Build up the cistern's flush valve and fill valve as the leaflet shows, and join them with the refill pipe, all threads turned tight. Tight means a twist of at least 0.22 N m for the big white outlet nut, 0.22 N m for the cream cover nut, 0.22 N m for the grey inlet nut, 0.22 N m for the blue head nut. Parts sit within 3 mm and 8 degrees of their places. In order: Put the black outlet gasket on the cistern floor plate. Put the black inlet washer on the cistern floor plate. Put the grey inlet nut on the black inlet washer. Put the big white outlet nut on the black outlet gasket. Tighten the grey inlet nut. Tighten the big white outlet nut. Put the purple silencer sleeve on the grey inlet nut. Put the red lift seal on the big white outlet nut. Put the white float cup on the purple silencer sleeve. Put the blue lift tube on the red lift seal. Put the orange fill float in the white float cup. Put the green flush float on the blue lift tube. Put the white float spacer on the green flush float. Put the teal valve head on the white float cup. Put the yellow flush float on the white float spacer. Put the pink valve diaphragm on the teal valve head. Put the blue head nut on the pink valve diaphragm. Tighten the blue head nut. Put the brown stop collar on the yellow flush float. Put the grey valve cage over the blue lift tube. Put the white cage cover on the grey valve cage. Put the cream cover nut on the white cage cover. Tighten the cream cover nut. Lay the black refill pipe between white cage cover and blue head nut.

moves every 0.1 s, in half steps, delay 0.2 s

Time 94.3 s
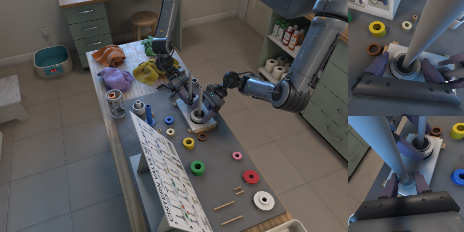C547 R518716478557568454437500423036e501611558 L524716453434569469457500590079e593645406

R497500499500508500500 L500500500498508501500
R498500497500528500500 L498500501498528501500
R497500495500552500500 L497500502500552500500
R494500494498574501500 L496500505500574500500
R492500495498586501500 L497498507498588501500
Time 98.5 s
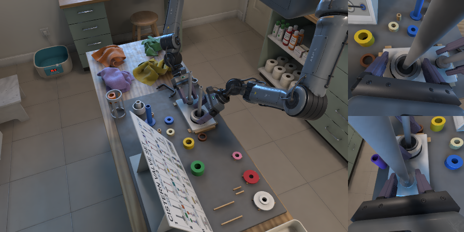C547 R518717477544568441420500440047e507616574 L523716453428568485479500598087e599638391

hold
hold
hold
R497498499500500500479 L498500501500500500479
hold
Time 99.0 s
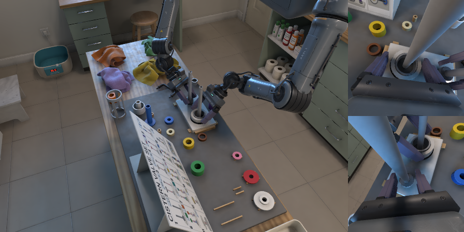C547 R518716478557568453437500423047e502612559 L524716453434568469457500590087e595645406

hold
hold
hold
hold
hold
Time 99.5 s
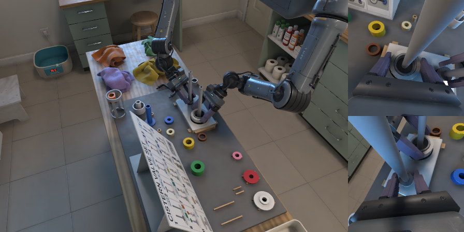C547 R518716478557568454437500422035e502612559 L524716453434568469457500590074e595645406

hold
R501500497501512502500 L500500500500512500500
R500500496501532502500 L498500501498532501500
R499502494500556500500 L498498504498556501500e518458414
R496502493497578499500e545530606 L496498505498578501500
R493500492497590499500e556534602 L499498505498590501500
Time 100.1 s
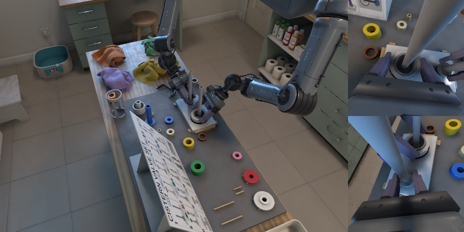C547 R518716478548569445424500435035e503613564 L524716453429568480473500596074e597643401

R492500495499592498500e563540581 L501498506500592500500
R492500498502592499500 L503500505499592498490
R492500498500592500500 L507500503497592499500
R490498499499594498500 L507500500498594501500
R491498501497594499500 L507500500498594501500
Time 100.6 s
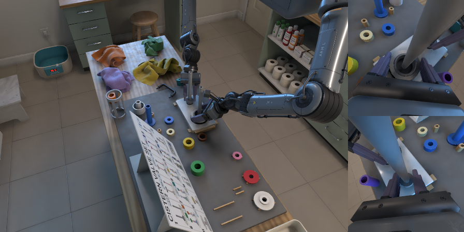C547 R516716477489568428401499515034e518623588 L524717456439568541556499583073e596623376

R492498502497592499500 L506500499498592501500e408450518
R492498502499590498500 L506500499498590501500
R493500504499582498500 L505500497498580501500
R496500505498566501500 L504500495498564501500
R498500504498546501500 L501498495498544501500
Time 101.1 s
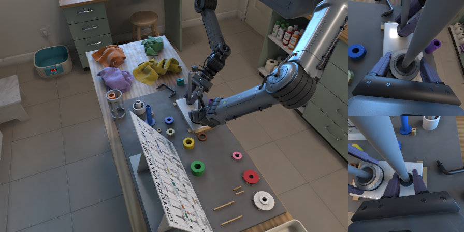C547 R514716478438569462448499585035e538643579 L526717457493568573599499510073e575610378

R501500502500522500500 L500498496498522501500
R500500500
hold
hold
L499498498501506502514
hold
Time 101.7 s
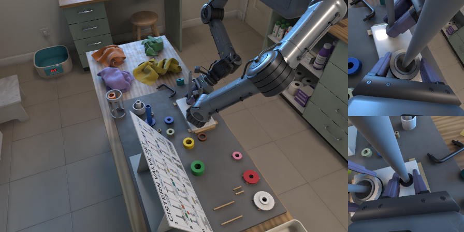C547 R514716479430568480472500596035e546650564 L526717456510568573599499487073e563606386

hold
hold
hold
hold
R500500500500510500500 L500494493
R498500501500528500500 L498482478
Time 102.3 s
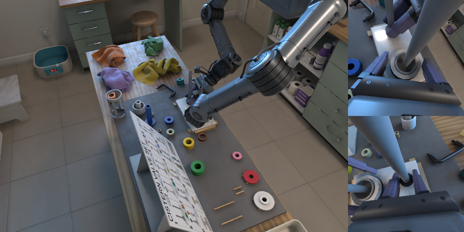C547 R514716479430568480472500596035e546650564 L526716456512568573599500484087e563606386

R498500501500534500500 L499472459498498501500
R500500500499520498500 L506470445500496500500
L519474435500490500500
L537484422500482500500
L551494414500480500500
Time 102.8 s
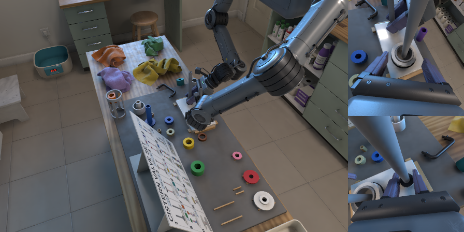C547 R514716479427568493490499600035e551652555 L527711446510568572599500487087e565601381

L559500411502480499500
L558500414502480499500
L560500413500482500500
L558500414500486500500
L558500414500488500500
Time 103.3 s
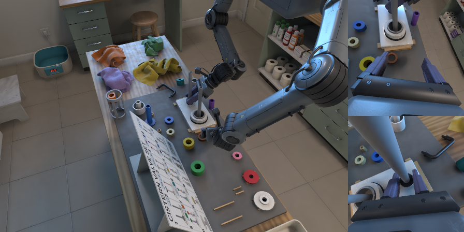C547 R514716479427568493490500600035e551652555 L542709422496568573600500506087e586595365

L558500414500488500500
L559500411500490500500
L559502411500494500500
L557500412499496498500
L556502418
